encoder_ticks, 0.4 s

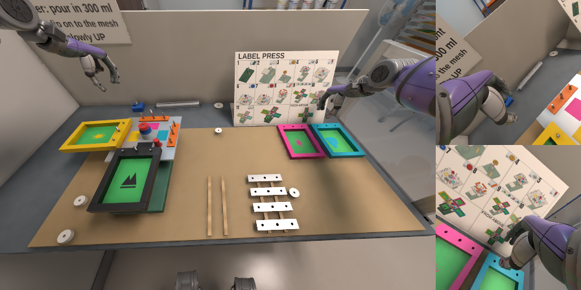R joints 123 59 -108 60 99 -41 0, 646 -462 102, 0 0 -100, 100 -1 0, 39, tips 15 20 125, 24 74 126, 7 74 126, -10 41 66. L joints 140 52 -111 69 104 -53 -1, 659 338 230, 0 0 -100, -96 26 0, 38, tips 15 -20 125, 24 -74 125, 6 -74 126, -10 -41 66. Torso joints 389. Base. Head -2 50. Camera 176 -4 464, 65 -3 -76, -4 -100 0
3444,2715,821,2727,3170,1580,2054,39,15,20,125,24,74,126,7,74,126,-10,41,66,3643,2643,781,2831,3230,1444,2033,38,15,-20,125,24,-74,125,6,-74,126,-10,-41,66,389,0,0,2048,2020,2614

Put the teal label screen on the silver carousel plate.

3445,2714,820,2729,3167,1580,2058,39,15,20,125,24,74,125,7,74,126,-10,41,66,3641,2643,783,2826,3233,1444,2027,39,15,-20,125,24,-74,125,6,-74,126,-10,-41,66,389,-10,-39,2050,2019,2614
